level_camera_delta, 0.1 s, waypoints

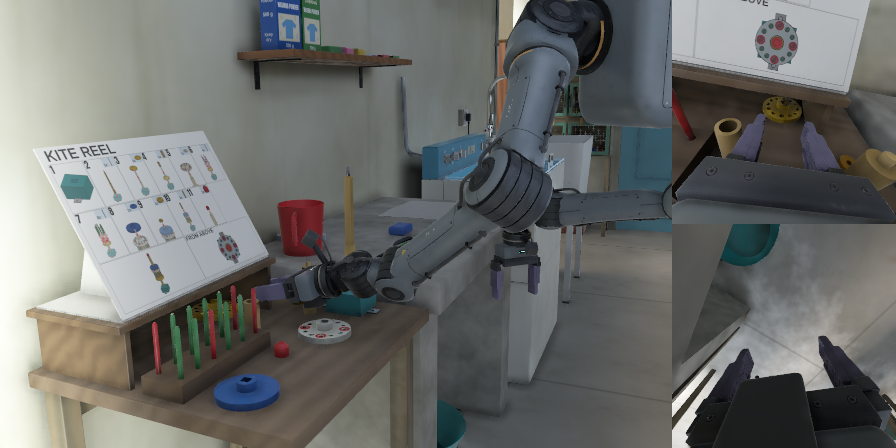R 432 498 1494, 0 100 0, 95 0 31, 94. L -143 378 1188, -87 25 43, 44 0 90, 51. Base. Camera 1147, -1 21 98, 100 3 0

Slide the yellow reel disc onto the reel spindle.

R499500500 L485506508501501500500 B500500500
